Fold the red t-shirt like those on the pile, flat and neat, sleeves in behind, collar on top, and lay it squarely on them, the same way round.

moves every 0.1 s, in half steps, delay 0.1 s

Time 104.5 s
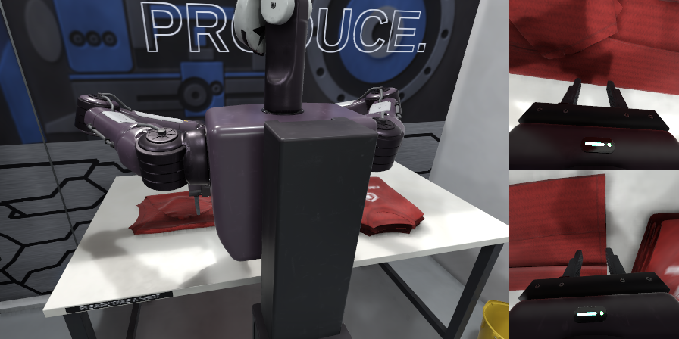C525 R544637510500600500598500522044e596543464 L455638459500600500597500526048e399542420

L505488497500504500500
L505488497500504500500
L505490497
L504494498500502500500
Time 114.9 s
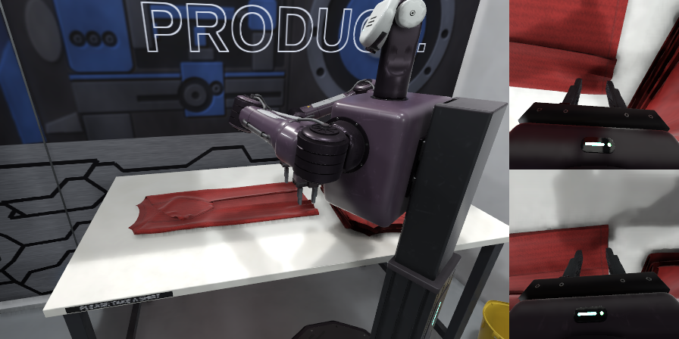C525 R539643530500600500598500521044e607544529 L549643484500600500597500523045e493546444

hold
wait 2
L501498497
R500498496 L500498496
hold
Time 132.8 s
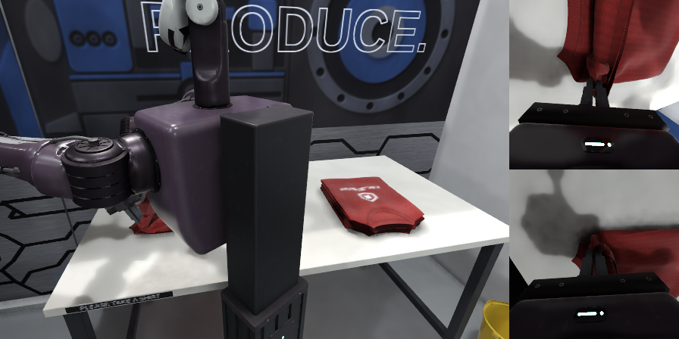C525 R389641502507600502597493522004e453547472 L402641445541591509589458520005e359546371

hold
hold
R506498499
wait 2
L503500501
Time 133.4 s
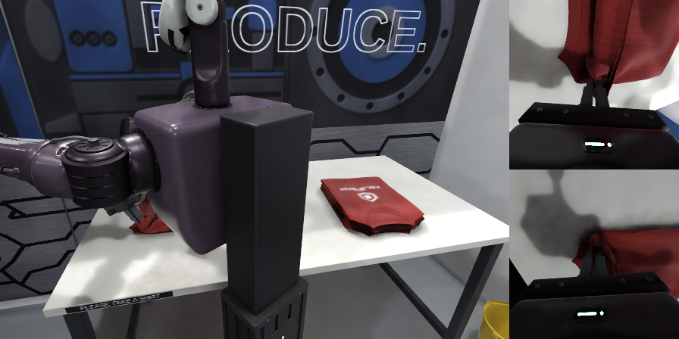C525 R389641502507600502597493522004e453548472 L402641445542591509588457520005e359547371

R508498498
hold
L503498501
hold
hold
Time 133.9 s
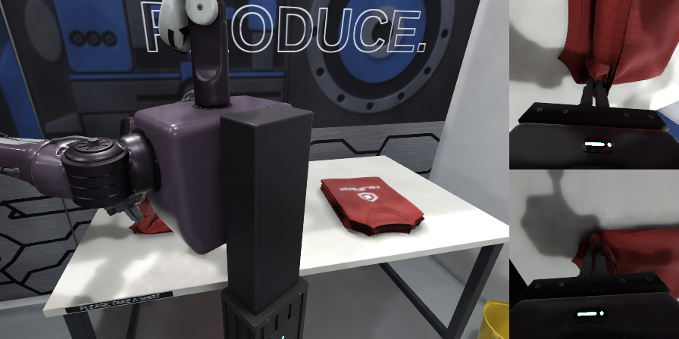C525 R389641502507600502597493522004e453548472 L402641446541591509588458520005e359547371

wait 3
R507500496 L501500502
R505502493 L500500504
R504502491 L498502505e502492512
R503502489e494516494 L498502505e502494517
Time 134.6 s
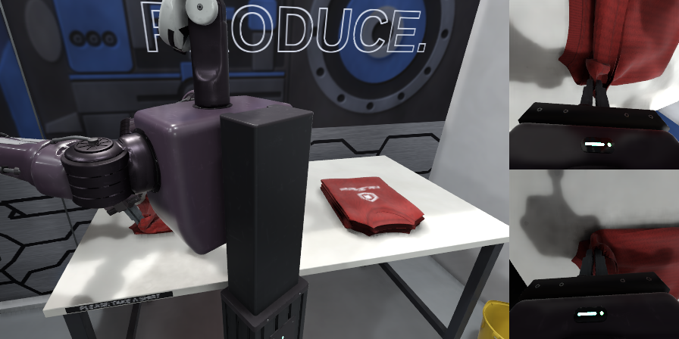C525 R389641501507600502597493522004e453548472 L401641446542590509588457520005e359547372

R505502488 L498502508e502502512
R505504488500502500500 L497502506
R505502488 L498502505
R504502491 L498502505501500502500
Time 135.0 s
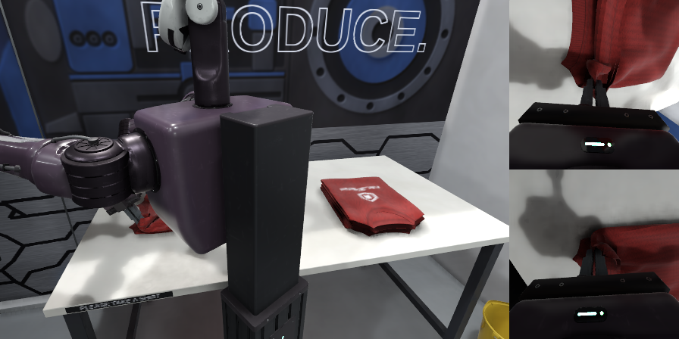C525 R389642499507600502597493521004e453549472 L400642448542590509588457520005e359546374

hold
hold
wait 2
R508498498498500501518 L502498499500500500517
hold
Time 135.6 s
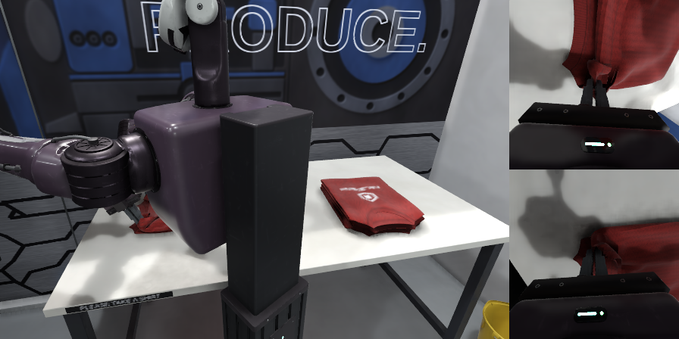C525 R389643498507600502597493521004e453549472 L400642449541591510589458520005e360547374

R506498499500500500500
hold
hold
hold
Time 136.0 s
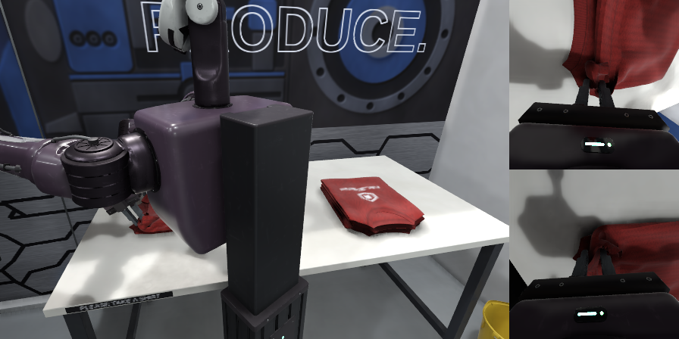C525 R389643498507600501597493521022e453549472 L400642449541591509588458520022e360547374

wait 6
R504498498 L502498499
R500498496499500503500 L496498497499500503500
R497500495 L492498498498500505500
R495498496499500503500 L492500498499500507500
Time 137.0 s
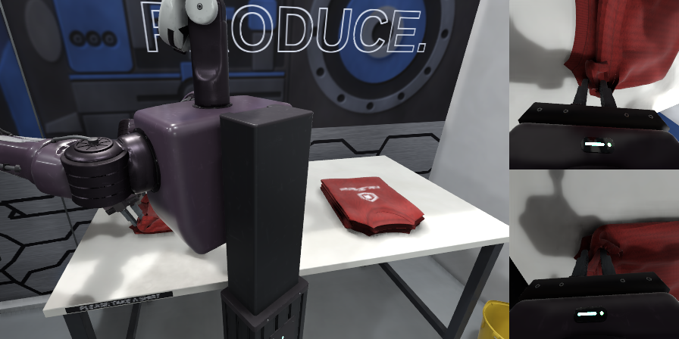C525 R388643498506600501597494521022e453549472 L399642448540591509589459520022e360546374

R493498492499500503500 L489500497499500507500
R492498493500500504500 L486498496497500506500
R492498493500500504500 L486498496498500508500
R492498493498500505500 L486498496498500508500
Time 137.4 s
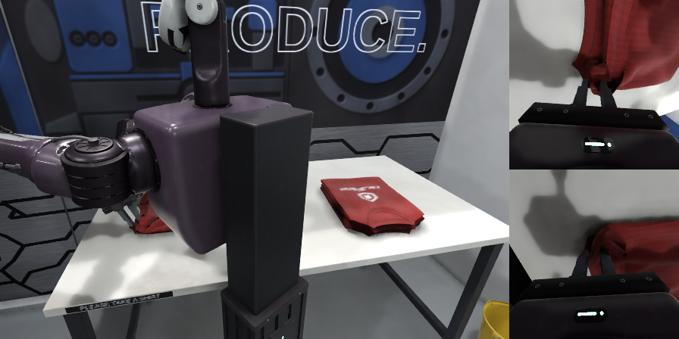C525 R385643497504600501598496522022e452550471 L396642448535593508591464520022e360545375

R491498491498498505500 L486498496498500508500
R492498493498500505500 L484498495499500510500
R491498491498500505500 L483498493499502510500
R488498491499500507500 L481498494497500511500
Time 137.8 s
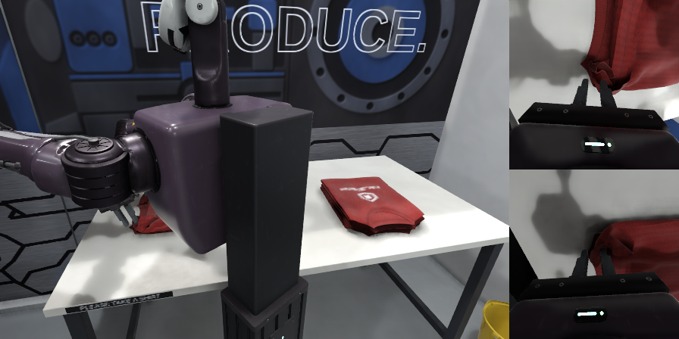C525 R382643496500600499598500522022e452550471 L392642447529595507593470521022e360544375

R485496490499500507500 L479496495497500511500
R486496491498500508500 L481496494497500511500
R488496491498500508500 L484496495499500512500
R491496491499500507500 L489494497499500510500
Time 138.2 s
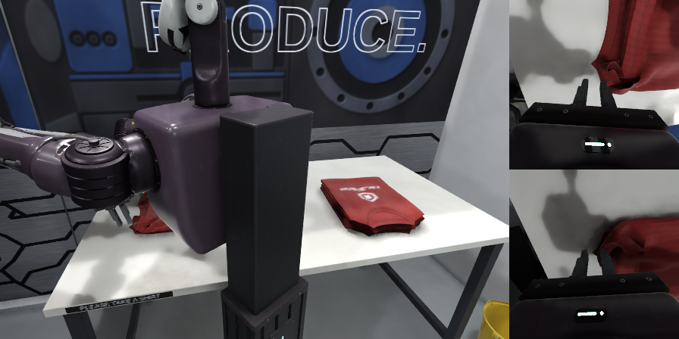C525 R378642494495600498597506522022e452550470 L387642446521598505595478521022e361542376

R495494491498500505500 L494492497499500510500
R502492495 L497490499499500510500
R504490495 L500488500498500508503
R504486495 L501484502498500508500
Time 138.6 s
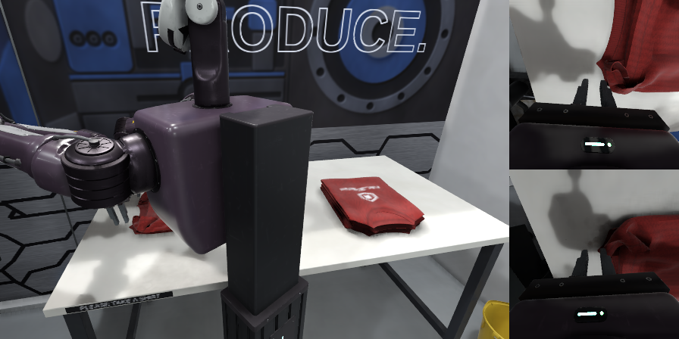C525 R376641493492600497597509522022e452550472 L385640445514599504597485521022e361540376

R505482497501500502503 L503480501498500508500e508482514
R508476498 L503478501498500505500e508478511
R511474499500500500505 L501476502498500505503e506488511
R508474498 L502474504498500505500e505490509
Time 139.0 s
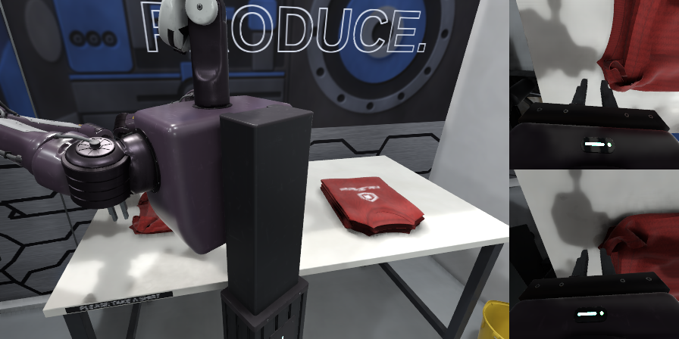C525 R376637492491600498597509522024e453547473 L385636446510600502597490521027e362536378

R508474498 L504476503e507486508
R511474499 L504478503499500503500e507488508
R512474501500500500503 L504478503500500504503
R511478499 L505480502
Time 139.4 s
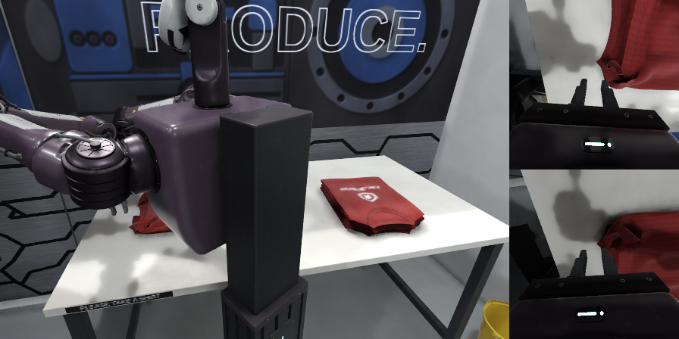C525 R377631492491600498597509522030e455543474 L385631447507600502597493522030e363533379

R508484498 L504484503499500503500
hold
R506498499
hold
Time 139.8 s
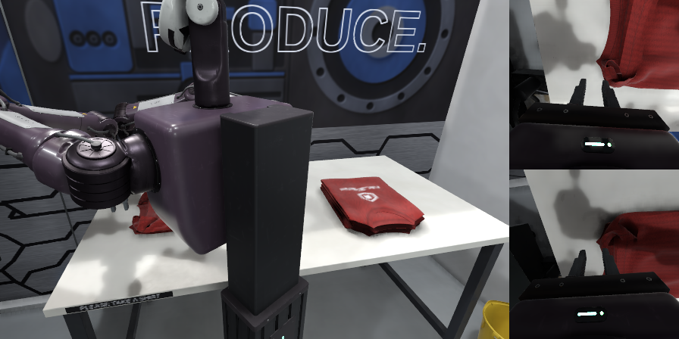C525 R378629492491600498597509522030e456541475 L385629447505600501598495522030e364532379

L504498498
R509498500500500500497 L507498501
R519498501 L515498503499500503500
R526498502499500503500 L521498505498500505497
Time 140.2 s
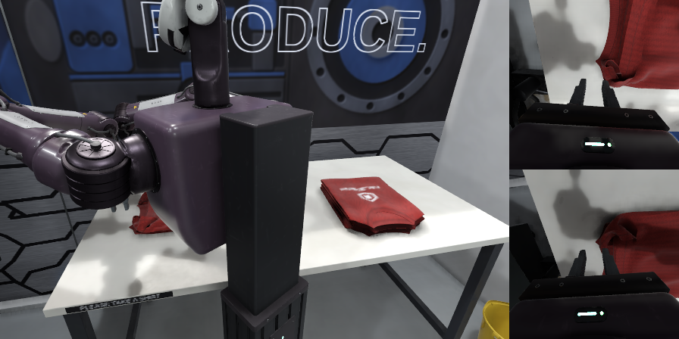C525 R378629492492600498597509522030e456541476 L386629447505600501597495522030e364532379

R530498502 L526498506499500507500
R534498504 L528500510499500507500
R536500503501502502495 L530500509498500508500
R536500503501502502491 L532498508498500508493
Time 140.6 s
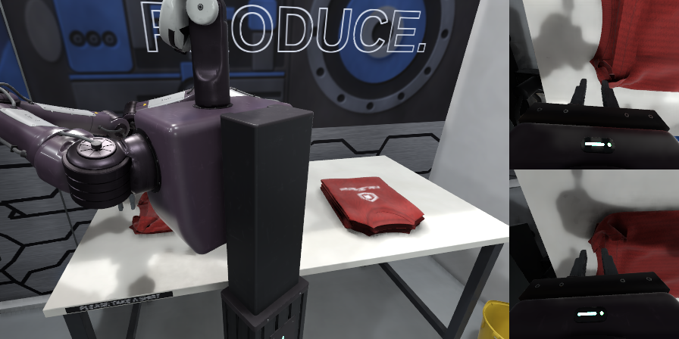C525 R385629493490599498597510522022e463538483 L391629449500600500598500522027e366531384

R538500502498500501500 L534498509499500507500
R538500502499500503496 L534500509499500507497
R538500502499500503500 L535502511497500506500
R536500503499500503497 L536500512497500506496
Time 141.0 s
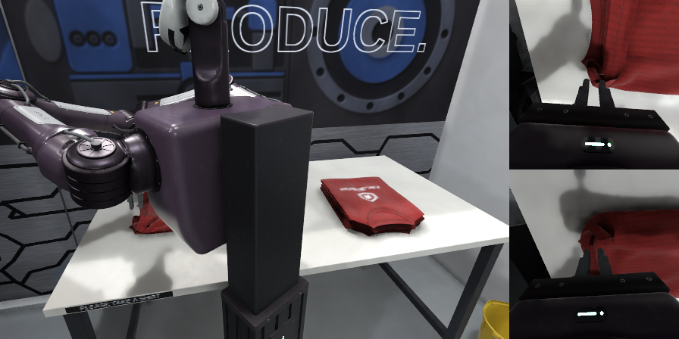C525 R392629494488599498597512521014e471537490 L398629451494600499597506522018e369531391

R537502505 L538500511499500507500
R536502503499500503500 L537502510499500507496e529490537
R535502502 L534502509498500505500e537480539
R536506503499500503496 L535502511498500505500e538482536
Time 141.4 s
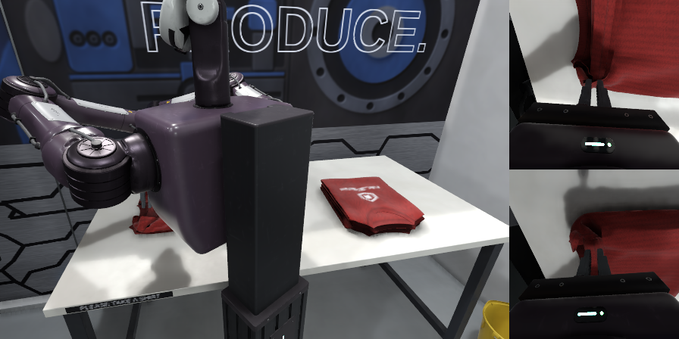C525 R400630495486599497597514521011e479536495 L406630454489599497597511522009e375530399

R536512503499500503500 L535504511498500505500
R533516503497500504495 L535510511498500505491
R529520503500500504500 L538518511500500504500
R522524502 L533524510500500504500
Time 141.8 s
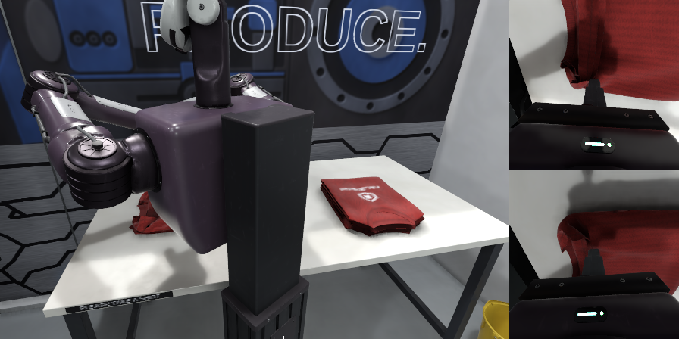C525 R407633496484599496596517521000e487537499 L414632457485599496596516521000e383528407

R513524500 L523526506
R506524499498500501500 L512530501501500502500
R501526497 L504532498
R496524497 L501532497
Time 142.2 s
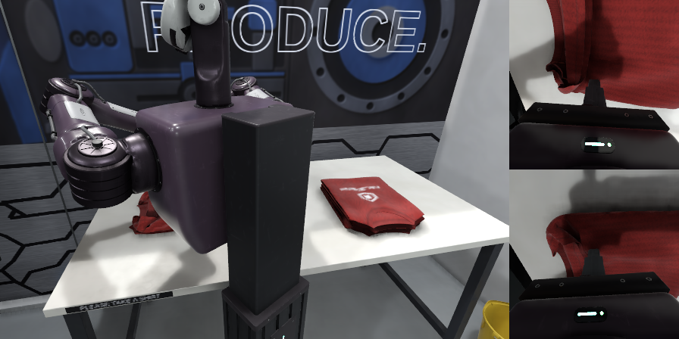C525 R410639497483598496596518521000e490540501 L418638458483598496596518522000e387533413

R495522496 L496530497
R497518495 L495522496e503510505
R494508497 L494508497
R491500496 L491500496
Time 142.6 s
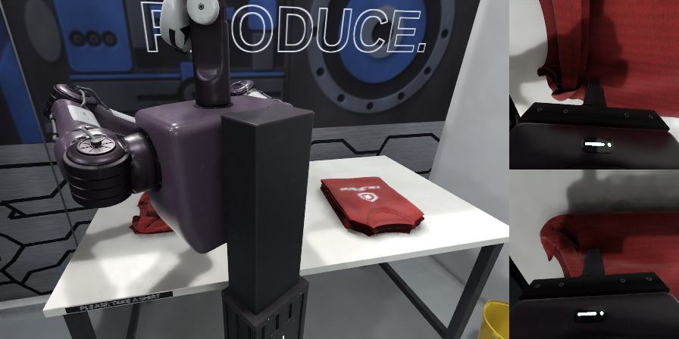C525 R409644497483598496596518521000e489543501 L417644458483598496596517521000e388536414

R490498494 L490498494
R490498494 L488498495
R488498495 L488498495
R488498495 L488498495
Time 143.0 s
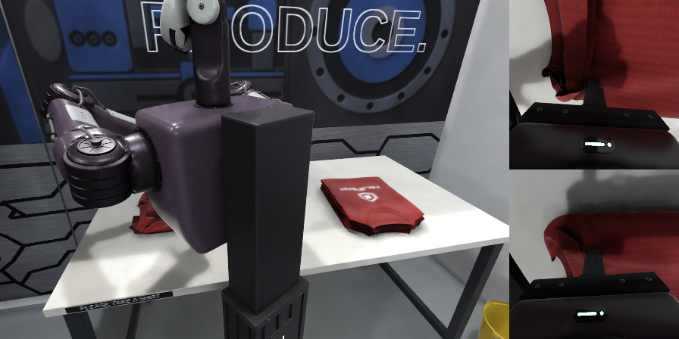C525 R406644496483598496596518521000e487543500 L415644457483598496596517522000e386536413

R488498495 L487498493
R485498494 L487500493
R484498495 L487500493
R485498494 L485500494
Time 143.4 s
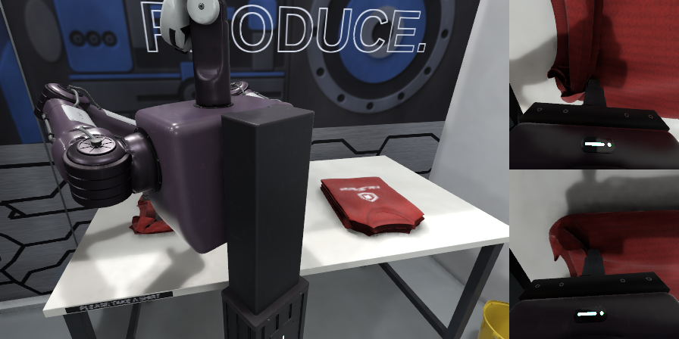C525 R403644495483598496596518521000e484544499 L412644457483598496596517521000e385536411

R485498494 L485498494
R484500495 L485498492
R484500495 L483500493
R484500495 L483500493
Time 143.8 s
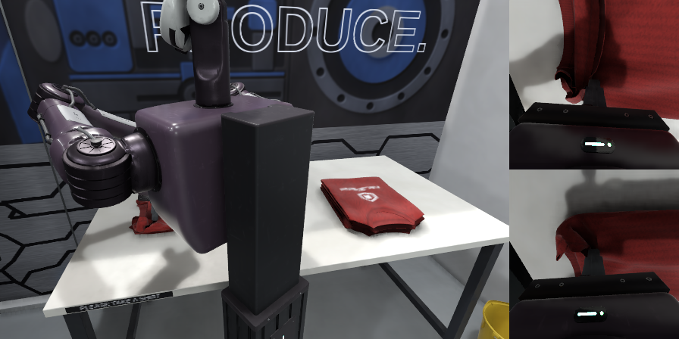C525 R399644495483598496596518521000e481544497 L408644456483598496596517521000e383535410

R484498495 L483498493
R483498493 L485498492
R484500495 L485500492
R482500496 L483500493
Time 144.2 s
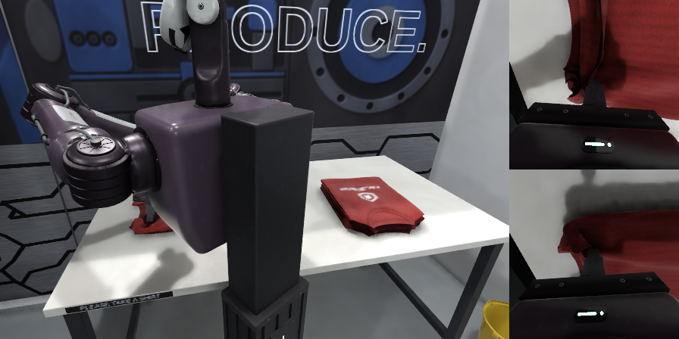C525 R395644494483598496596518521000e477545495 L405644455483598496596517521000e380535407

R482500496 L483500493
R481500494e475502484 L482500492
R481500494e474502482 L482500492
R479498495 L482500492
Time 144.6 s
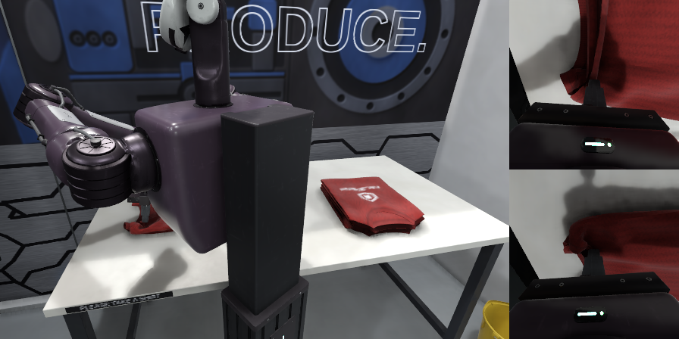C525 R391644493483598496596518521000e473546493 L400644453483598496596517521000e378535405

R482500496 L482500492e497496495
R482502496 L481500494
R480502497 L481500494
R481502494 L482502492
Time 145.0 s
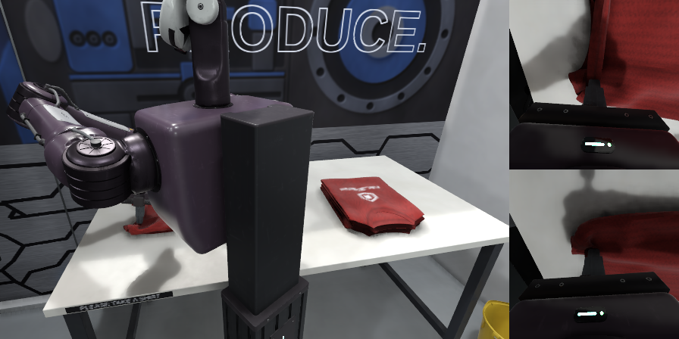C525 R386645493483598496596518521000e469547490 L396645452483598496596517521000e377534403

R481502494 L482502492
R482500496 L482500492
R482500496 L483500493
R482500496 L481500494
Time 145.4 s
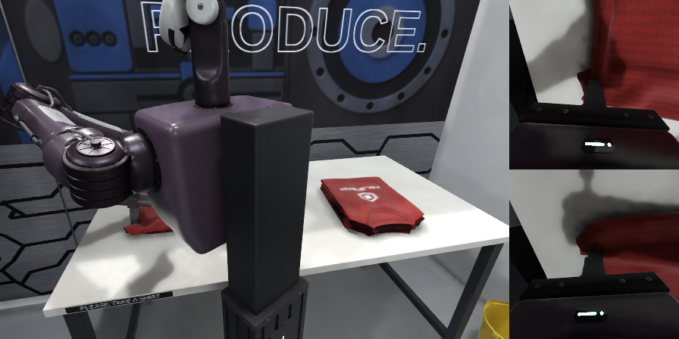C525 R382645492483598496596518521000e464548486 L392645451483598496596517522000e375534401

R481500494501500502500 L478502494
R481502494 L477502492
R481502494499500503500 L479502491
R481500494 L477500492
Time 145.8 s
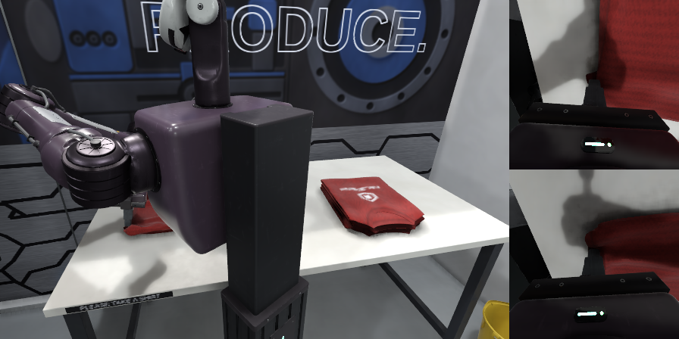C525 R377646491482598496596518521000e460550482 L387646449483598496596517521000e373534398

R482500496499500503500 L477500492
R485500494 L483502493e490512490
R488500495501500502500 L485502494e487520489
R491500496501500502500 L488500495
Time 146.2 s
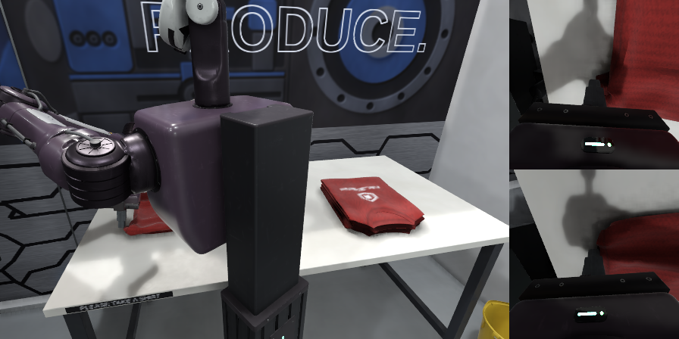C525 R372646491481598495596520521000e456552478 L382647448483599496596517521000e370535395

R494500497499500503500 L492498498
R497498499 L495498498
R500494500 L497496499
R504492498 L499492498
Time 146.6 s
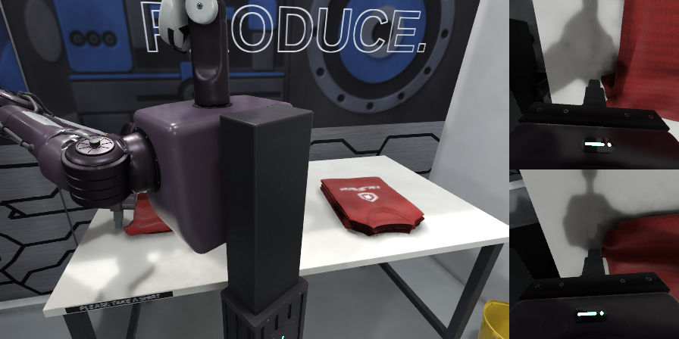C525 R370647490479598495595521521000e455554475 L380647447483598496596517521000e369536393

R503490496 L501490497
R501488497 L502486499
R502484499 L500484500
R504482498 L499482498
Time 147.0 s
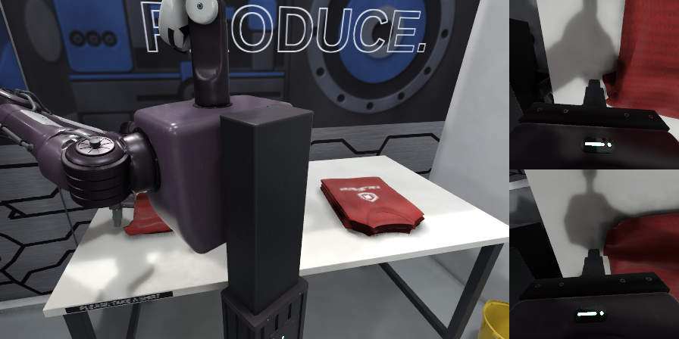C525 R369645490479598495595521521000e455553475 L379644447483598496596517521000e369535392

R504482498 L501482497
R504482498 L502482499
R504480498 L502480499
R504478498 L502480499
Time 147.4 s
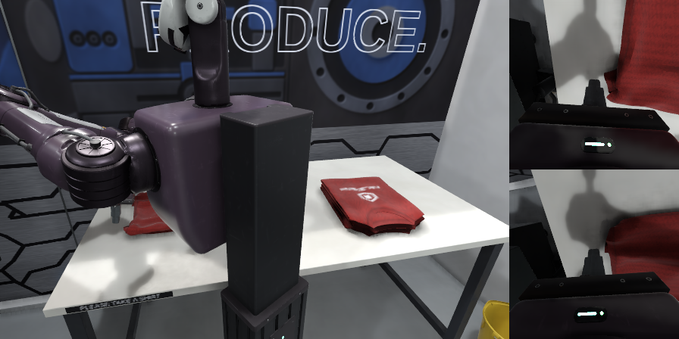C525 R369641490479598495595521521000e455551475 L379641447483598496596517522000e369533391

R504480500 L502480499
R506482499 L502482499
R506482499 L502482499
R504482500 L503482501
